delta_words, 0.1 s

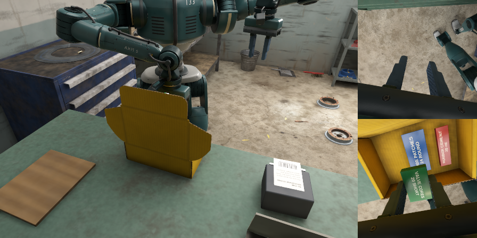R -27 447 688, -1 100 0, -91 -1 42, 39. L 273 280 839, 0 100 0, -79 0 61, 35. Base. Camera 592, 0 55 84, 100 0 0

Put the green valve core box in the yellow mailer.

R right 34 down 25 near 32 tipnear 1 ccw 1 close 39 L right 0 tipaway 0 B500500500
